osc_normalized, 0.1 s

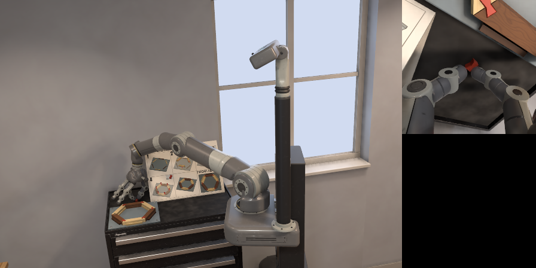R 709 -444 28, 14 2 -99, 70 71 11, 5, tips 0 -15 176, 30 124 157, 0 13 178, -30 124 157. Base. Camera 15 1476 1007, 15 -94 -30, -99 -13 -7

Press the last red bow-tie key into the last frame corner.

[0.000, 0.003, 0.002, 0.000, 0.000, 0.000, 0.93, 0.000, 0.000, 0.000, 0.000, 0.000, 0.000, 0.000, 0.000, 0.000, 0.000, 0.000, 0.000, 0.000, 0.000, 0.000]
